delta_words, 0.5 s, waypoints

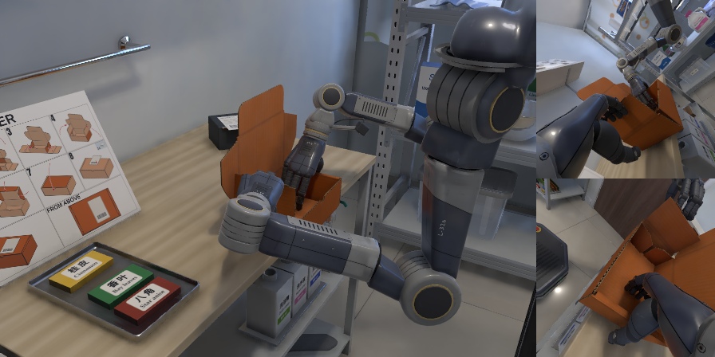R 105 588 1148, -2 99 16, -48 13 -87, 81, tips 15 -2 125, 21 95 125, 4 93 125, -13 89 122, -27 91 108. L 6 499 903, -7 76 65, -29 60 -74, 64, tips 15 -8 124, 21 -86 125, 4 -87 125, -13 -87 122, -28 -89 109. Base. Camera 1372, 1 43 90, 100 -2 0

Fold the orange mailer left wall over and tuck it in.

R down 7 near 1 tipaway 1 close 19t501508501i500496501m500499500r500500500l500500500 L right 5 up 5 away 53 tipnear 16 cw 5 tipleft 10 open 1t500500500i500499501m500500500r500500500l500500500 B500500500
